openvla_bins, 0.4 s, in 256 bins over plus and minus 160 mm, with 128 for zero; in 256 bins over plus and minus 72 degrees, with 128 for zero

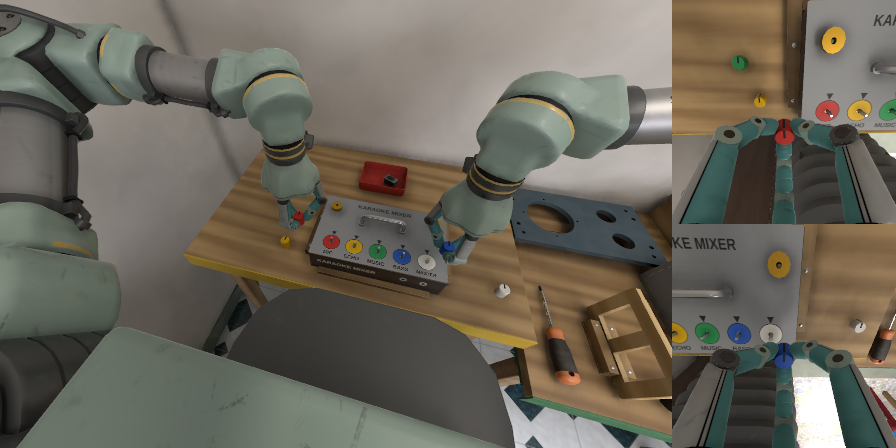R 204 41 441, 1 62 79, 73 53 -43, 15, tips 0 -15 146, 13 8 146, -14 8 146. L -75 -14 486, 0 61 79, 97 -20 16, 15, tips 0 16 146, 13 -8 145, -13 -8 146. Base. Camera 494, 0 -61 -79

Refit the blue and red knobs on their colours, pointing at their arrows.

89 121 134 128 127 128 1 128 128 128 128 128 128 128 128 128 166 136 121 128 129 129 0 128 128 128 128 128 128 128 128 128 128 128 128
